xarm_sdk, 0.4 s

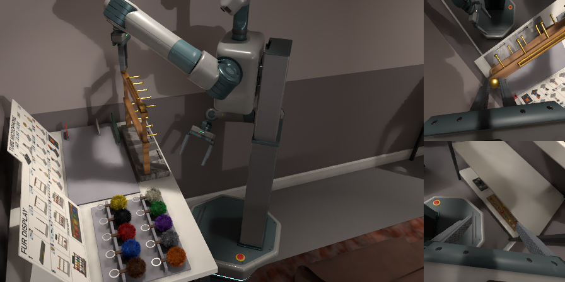R 261 -66 641, 24 55 -80, 96 -22 14, 128. L 587 -13 1140, 1 1 -100, -14 99 1, 27. Base. Camera -170 1527 1828, 17 -82 -54, -97 -23 5
right.set_servo_cartesian([260.5, -65.8, 641.4, 170.0, -35.5, 82.9])
right.set_gripper_position(850)
left.set_servo_cartesian([586.8, -12.7, 1139.7, 179.7, 0.3, -171.9])
left.set_gripper_position(179)
base.move(0.0, 0.0, 0.0)

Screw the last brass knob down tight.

right.set_servo_cartesian([260.6, -65.9, 641.3, 170.1, -35.5, 82.8])
left.set_servo_cartesian([586.9, -12.8, 1138.9, 180.0, -0.2, -232.1])
left.set_gripper_position(0)
base.move(-0.1, 0.0, 0.0)
